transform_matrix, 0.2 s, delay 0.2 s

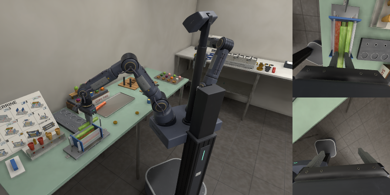R 386 -406 315, 0 0 -100, 0 -100 0, 110. L 186 638 160, 1 -1 -100, 88 48 0, 20. Base. Camera -797 742 888, 77 -40 -50, -44 -90 3
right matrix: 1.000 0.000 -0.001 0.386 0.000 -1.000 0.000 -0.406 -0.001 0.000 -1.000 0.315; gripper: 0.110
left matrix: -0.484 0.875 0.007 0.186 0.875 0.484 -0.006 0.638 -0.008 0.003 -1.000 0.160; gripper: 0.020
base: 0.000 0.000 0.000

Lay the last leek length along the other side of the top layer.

right matrix: 1.000 0.000 -0.001 0.386 0.000 -1.000 0.000 -0.405 -0.001 0.000 -1.000 0.315
left matrix: -0.484 0.875 0.005 0.175 0.875 0.484 -0.001 0.645 -0.004 0.004 -1.000 0.132; gripper: 0.000
